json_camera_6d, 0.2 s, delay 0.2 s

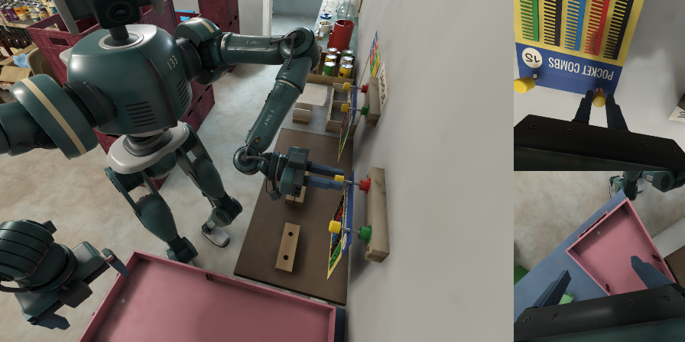R -311 238 489, 0 65 76, 65 -58 49, 110. L 180 19 571, 96 20 -17, 26 -74 62, 24. Base. Camera 706, 0 -65 -76
{"right": {"position": [-0.311, 0.238, 0.489], "rotation": [-0.759, -0.491, 0.428, 0.651, -0.576, 0.493], "gripper": 0.110}, "left": {"position": [0.180, 0.019, 0.571], "rotation": [-0.003, 0.644, 0.765, 0.264, -0.737, 0.622], "gripper": 0.024}, "base": [0.000, 0.000, 0.000]}

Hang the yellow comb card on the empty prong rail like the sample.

{"right": {"position": [-0.311, 0.238, 0.489], "rotation": [-0.759, -0.491, 0.428, 0.651, -0.576, 0.493], "gripper": 0.110}, "left": {"position": [0.175, 0.018, 0.571], "rotation": [-0.003, 0.645, 0.764, 0.260, -0.738, 0.623], "gripper": 0.044}, "base": [0.000, 0.000, 0.000]}
